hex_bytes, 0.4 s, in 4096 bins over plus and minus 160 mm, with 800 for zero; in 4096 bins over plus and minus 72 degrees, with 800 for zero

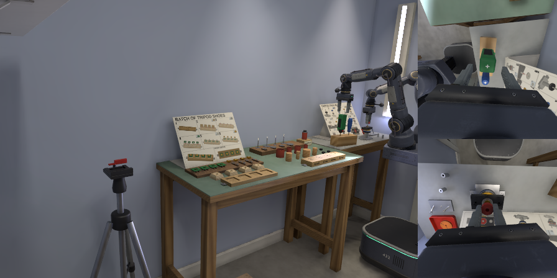R 1261 412 2429, 1 100 -1, -76 0 -65, 25. L 959 295 2206, 0 100 0, -41 0 91, 67. Base. Camera 548, 0 23 97, 100 -2 0

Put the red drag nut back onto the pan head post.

7FC7FA88F800800800DAA800800800800800800650800800800
